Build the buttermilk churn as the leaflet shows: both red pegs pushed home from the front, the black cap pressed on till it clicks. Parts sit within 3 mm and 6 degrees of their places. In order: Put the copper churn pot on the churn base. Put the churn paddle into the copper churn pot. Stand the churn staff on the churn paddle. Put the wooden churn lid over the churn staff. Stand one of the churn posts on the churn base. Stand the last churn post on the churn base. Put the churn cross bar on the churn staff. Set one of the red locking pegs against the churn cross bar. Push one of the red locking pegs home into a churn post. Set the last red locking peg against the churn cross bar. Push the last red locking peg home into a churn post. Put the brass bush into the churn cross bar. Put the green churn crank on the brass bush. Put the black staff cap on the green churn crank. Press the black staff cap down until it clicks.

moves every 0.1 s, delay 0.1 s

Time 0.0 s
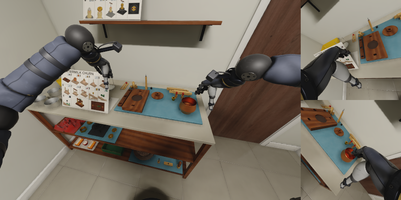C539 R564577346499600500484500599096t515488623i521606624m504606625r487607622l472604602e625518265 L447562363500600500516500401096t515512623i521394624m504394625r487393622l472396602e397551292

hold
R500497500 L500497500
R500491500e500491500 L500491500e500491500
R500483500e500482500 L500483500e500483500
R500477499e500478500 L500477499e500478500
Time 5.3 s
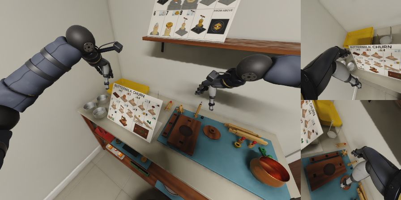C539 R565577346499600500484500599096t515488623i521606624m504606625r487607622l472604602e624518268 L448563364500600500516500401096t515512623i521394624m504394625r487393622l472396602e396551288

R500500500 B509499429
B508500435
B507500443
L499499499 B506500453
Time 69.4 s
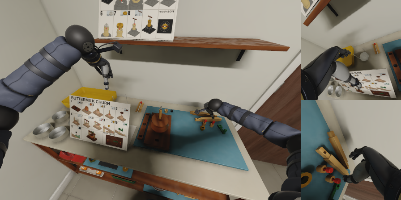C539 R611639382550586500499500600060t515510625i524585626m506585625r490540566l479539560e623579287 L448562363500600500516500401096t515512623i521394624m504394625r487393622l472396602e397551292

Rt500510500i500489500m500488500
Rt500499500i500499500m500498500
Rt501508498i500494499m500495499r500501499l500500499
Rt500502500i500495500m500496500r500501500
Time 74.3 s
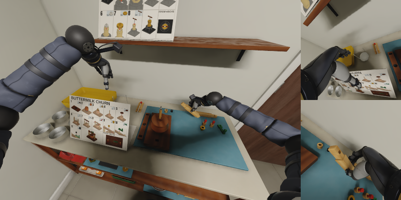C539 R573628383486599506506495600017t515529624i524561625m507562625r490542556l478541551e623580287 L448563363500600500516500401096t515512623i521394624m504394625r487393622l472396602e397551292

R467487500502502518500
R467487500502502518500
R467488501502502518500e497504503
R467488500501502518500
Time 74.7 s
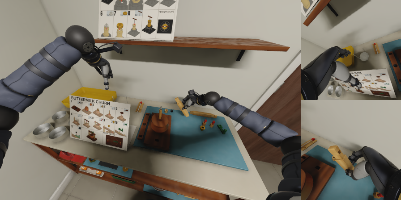C539 R556621383456589510512495599017t515529624i524561625m507562625r490542556l478541551e622582288 L448563363500600500516500401096t515512623i521394624m504394625r487393622l472396602e397551292

R467488500501502518500
R467488500502502518500
R466488500502502518500
R466489500502502518500
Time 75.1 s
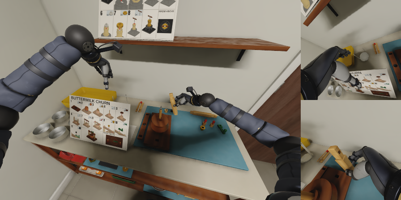C539 R542616383436576512515497599017t515529624i524561625m507562625r490542556l478541551e619585289 L448562363500600500516500401096t515512623i521394624m504394625r487393622l472396602e397551292

R467490500502502518500
R473497500502502515500
R479505500501501512500
R486513500501501508500
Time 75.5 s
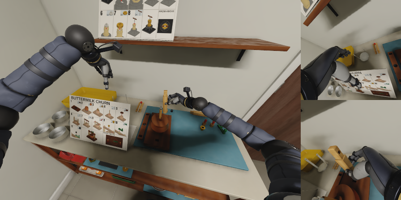C539 R527612383418556516519499598017t515529624i524561625m507562625r490542556l478541551e614593290 L448562363500600500516500401096t515512623i521394624m504394625r487393622l472396602e397551292

R492518500501501505500t502513497r500501500
R496521500
R499520500
R499512499
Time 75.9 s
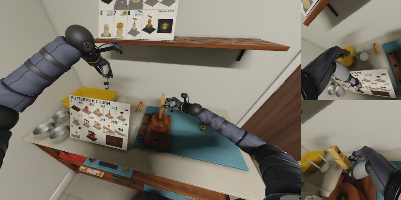C539 R523619383415550517520500598017t515529624i524561625m507562625r490543556l478541551e611599289 L448562363500600500516500401096t515512623i521394624m504394625r487393622l472396602e397551292

hold
hold
hold
R502500501499501499500
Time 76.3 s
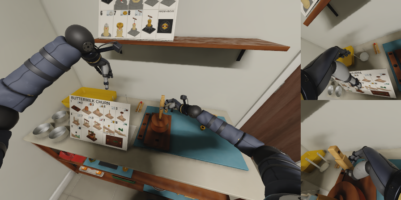C539 R523622383415550517520500598017t515529624i524561625m507562625r490543556l478541551e610601288 L448562363500600500516500401096t515512623i521394624m504394625r487393622l472396602e397551292

R503500502498503498500
R502500501498502499500
hold
R500499500
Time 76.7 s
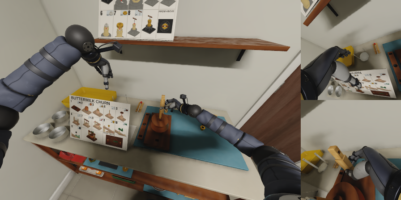C539 R524622384416552518522502597017t515529624i524561625m507562625r490543556l478541551e610601289 L448562363500600500516500401096t515512623i521394624m504394625r487393622l472396602e397551292

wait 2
R499500500
R499501500500500499500
R499504500t503514496
R500508499
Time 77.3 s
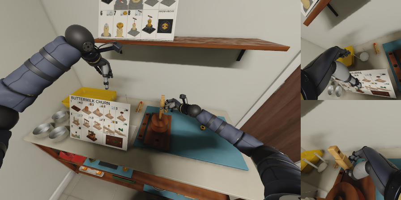C539 R524623384417552518522501598017t515529624i524561625m507562625r490543556l478541551e610601289 L448562363500600500516500401096t515512623i521394624m504394625r487393622l472396602e397551292

R500510499
R500510500
R500510500
R500509499
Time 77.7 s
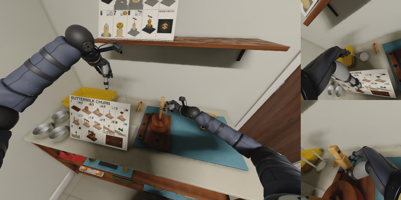C539 R524627384417552518522501598017t516529624i524561626m507562625r490543556l478541551e609603288 L448562363500600500516500401096t515512623i521394624m504394625r487393622l472396602e397551292

R500506499
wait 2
Rt501507498i499496499m500497499
Rt499500500i500499500m500499500
Rt500499500i500502500m500502500
Rt500498500i500503500m500503500
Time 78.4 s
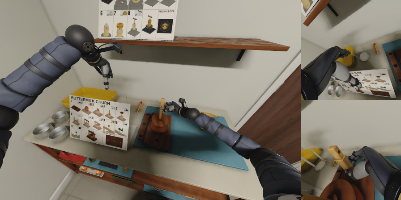C539 R524629384417552518522501598019t516528625i524562626m507562626r490543556l478541551e608604288 L448562363500600500516500401096t515512623i521394624m504394625r487393622l472396602e397551292

Rt500497500i500504500m500504500
Rt500494500i500507500m500507500r500499502l500499501
Rt500497500r500500504l500499504
Rr500499504l500499503
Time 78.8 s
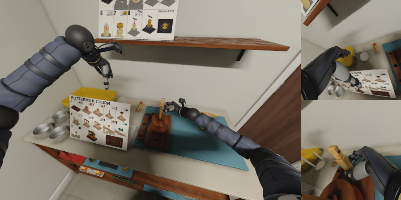C539 R524629383417552518522502598030t516524625i524568626m507568625r490542557l478541552e608604288 L448562363500600500516500401096t515512623i521394624m504394625r487393622l472396602e397551292

Rt499500500r500497504l501499505
Rr500498504l501499504
Rr500499505l501499504
Rl500500502
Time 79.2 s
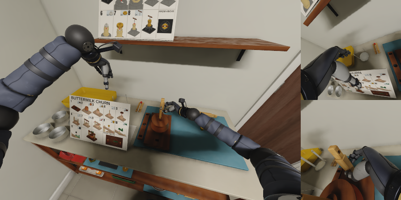C539 R524629384417552518522502598032t515523625i524570626m507571625r490540563l479539558e608604288 L448562363500600500516500401096t515512623i521394624m504394625r487393622l472396602e397551292

hold
R500499500
R506496499e506492500
R516491497
R529492497499500496500
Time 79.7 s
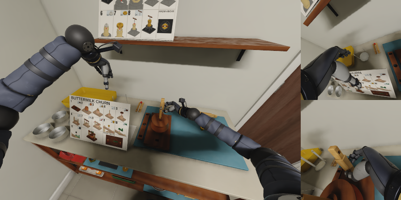C539 R524629383417552518522502598033t515523625i524570626m507571625r490540566l479539559e610602288 L448562363500600500516500401096t515512623i521394624m504394625r487393622l472396602e397551292

R542499501498500489500
R549506505497500485500
R551510507496500483500
R551511508495500482500
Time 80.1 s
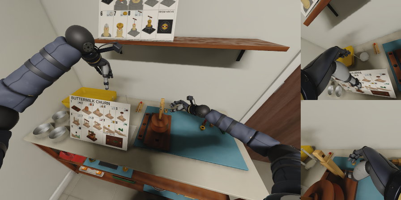C539 R542628384425564517523501597033t515523625i524570626m507571625r490540566l479539559e618592286 L448562364500600500516500401096t515512623i521394624m504394625r487393622l472396602e397551292

R551512508496499482500
R551512508496499482500
R551512508496500482500
R551512508496501482500
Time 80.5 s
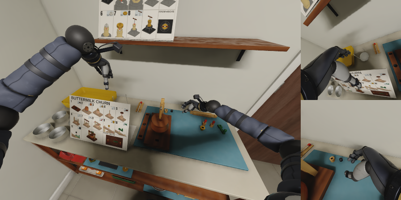C539 R565634388445583512522501598033t515523625i524570626m507571625r490540566l479539559e622585286 L448563363500600500516500401096t515512623i521394624m504394625r487393622l472396602e397551292

R550512507496500482500e500492505
R550512508496500482500e499492506
R551512508496500482500
R549512508496500482500
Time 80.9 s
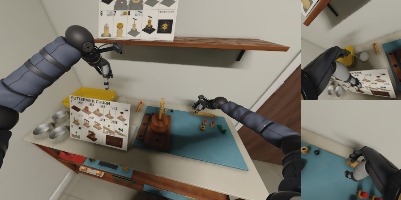C539 R588640391469595507522500597033t515523625i524570626m507571625r490540566l479539559e622582288 L448562363500600500516500401096t515512623i521394624m504394625r487393622l472396602e397551292

R547512507496500483500
R541511506497500485500
R531508505498500489500
R519505503499500493500
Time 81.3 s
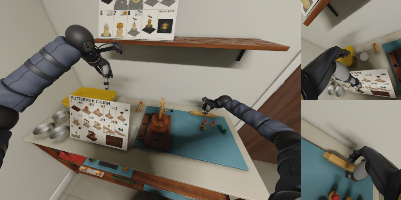C539 R610646394493600501522500598033t515523625i524570626m507571625r490540566l479539559e619582292 L448562363500600500516500401096t515512623i521394624m504394625r487393622l472396602e397551292

R508502501
hold
hold
hold
hold
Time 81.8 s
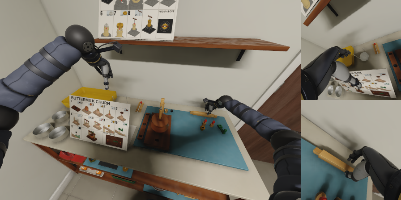C539 R615647395499600500522500598033t515523625i524570626m507571625r490540566l479539559e618582293 L448562363500600500516500401096t515512623i521394624m504394625r487393622l472396602e397551292

R499508500
R499515500
R499517499500500499500
R500515500
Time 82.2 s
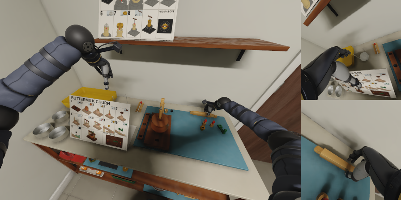C539 R615651395500600500522500598033t515523625i524570626m507571625r490540566l479539559e617584293 L448562363500600500516500401096t515512623i521394624m504394625r487393622l472396602e397551292

R500509500
R500503500
hold
hold
Rt500506500i499494500m499494500
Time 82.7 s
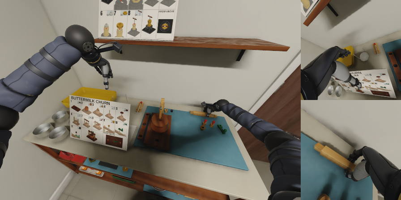C539 R615655395500600500522500598033t515523625i524570626m507571625r490540566l479539559e615585294 L448562363500600500516500401096t515512623i521394624m504394625r487393622l472396602e397551292

hold
Rt500505500i500493500m500494500
Rt500505500i500494500m500494500
Rt500505500i500494500m500495500
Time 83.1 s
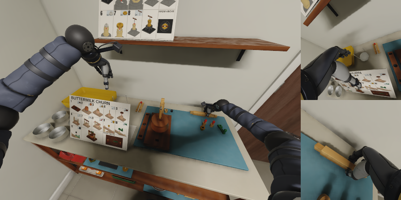C539 R615655395500600500522500598021t515528625i524564626m506564626r490540566l479539559e615585294 L448562363500600500516500401096t515512623i521394624m504394625r487393622l472396602e397551292

Rt500501499i500497499m500499499
Rt501507498i499496498m500498498
Rt501512497i499495498m500496498r500500497l500500498
Rt501515496i499493498m500495498l501500497
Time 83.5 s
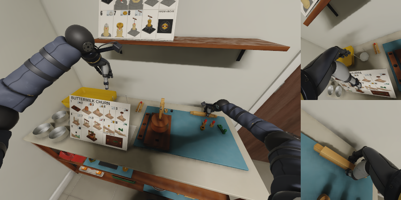C539 R615655395500600500522500598019t515528625i524562626m506563625r490540566l479539559e615585294 L448562363500600500516500401096t515512623i521394624m504394625r487393622l472396602e397551292

Rr500500497
Ri499492498m500493498r500500497l501501498
Rr500500497l500500498
R499493499r500500497l500500498
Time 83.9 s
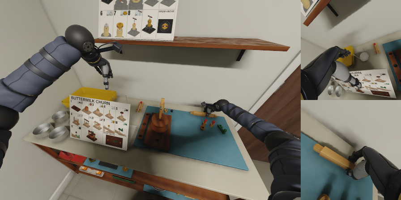C539 R615655395500600500522500598017t515530624i524562626m507563625r490540562l479540556e615585294 L448562363500600500516500401096t515512623i521394624m504394625r487393622l472396602e397551292

R499482499500501500500r500500497l500500498
R498473497498503501500
R495471494495505502500r500501498l500501498
R493475491492508502500
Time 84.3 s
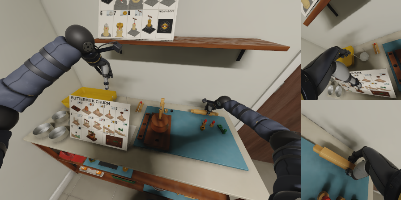C539 R614648394500600499524501597017t515530624i524562626m507562625r491540559l479540553e617583293 L447562363500600500516500401096t515512623i521394624m504394625r487393622l472396602e397551292

R490483487490510502500
R488488485488512503500t502514496r499501499l500501499e498491507
R488491484487513503500
R488491484487514503500
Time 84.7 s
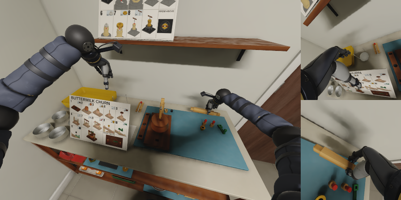C539 R610639388494598483540518590017t515530624i524562626m507562625r490541557l478541552e618579294 L448562363500600500516500401096t515512623i521394624m504394625r487393622l472396602e397551292

R487491484486513503500r500501499
R487491484486513503500
R488492484487513503500
R488492484487513503500
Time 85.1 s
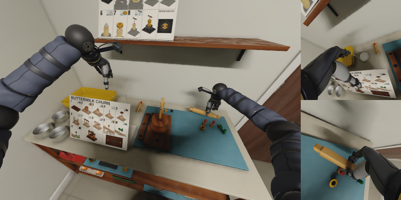C539 R604635380485593465556537574017t515530624i524562626m507562625r490542556l478542551e615577298 L448562363500600500516500401096t515512623i521394624m504394625r487393622l472396602e397551292

R489492484487513503500
R488492483487513503500
R488492483487514503500
R488492483487514503500
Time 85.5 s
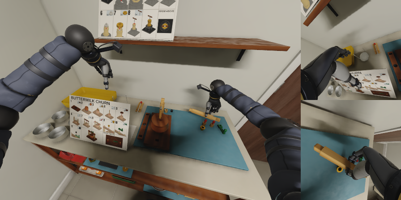C539 R598632372473584452567552553017t515530624i524562626m507562625r490542556l478542551e612576302 L448562363500600500516500401096t515512623i521394624m504394625r487393622l472396602e397551292

R488492483486513504500
R489492483486513504500
R489492483487513503500e496496504
R489492483487513503500e498493503
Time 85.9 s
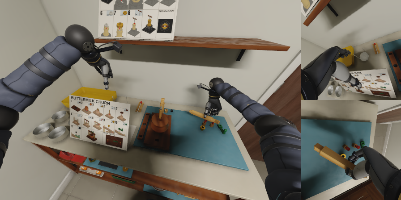C539 R593628364458571444572564526017t515530624i524562626m507562625r490542556l478542551e609576304 L448562363500600500516500401096t515512623i521394624m504394625r487393622l472396602e397551292

R489492482487513503500e500492502
R489493482487513503500e502489501
R489493482487513503500e504484500
R489493482487513503500e504482501
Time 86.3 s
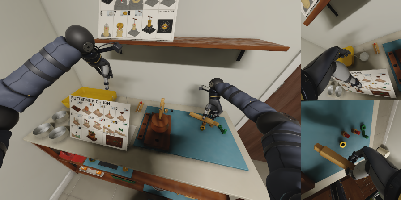C539 R588625357445559441573569502017t516530624i524562626m507562625r490542556l478542551e609573305 L448563363500600500516500401096t515512623i521394624m504394625r487393622l472396602e397551292

R489492482487513503500e504483500
R489492482487514504500e505486498
R488493481487514504500e506489497
R488493481487513503500e507491494
